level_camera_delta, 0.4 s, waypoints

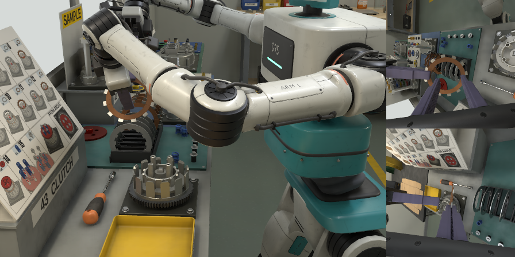R -157 306 1121, -3 76 -65, 4 65 76, 2. L -160 326 1040, 3 71 70, 23 68 -70, 53. Base. Camera 549, 0 37 93, 100 0 0

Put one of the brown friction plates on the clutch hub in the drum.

R501504488491500501498 L500500500
